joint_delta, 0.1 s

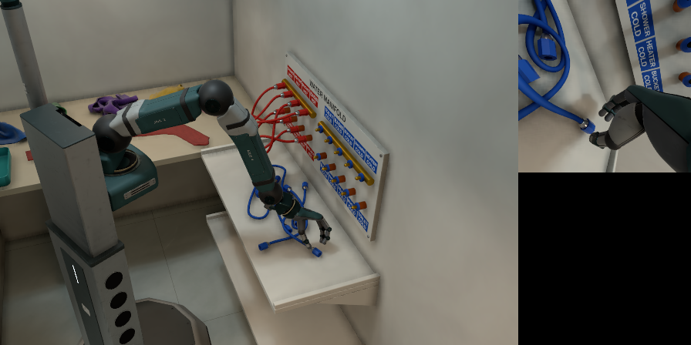R joints 52 60 100 -28 -39, 435 -488 830, -12 -45 -89, 93 -37 6, 34, tips 15 22 125, 22 71 126, 4 72 125. Torso joints 718. Base. Camera -600 -1247 2046, 58 56 -59, 70 -72 0

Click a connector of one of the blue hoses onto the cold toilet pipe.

R500541480470491499t500499500i500499500m500499500 B500500500
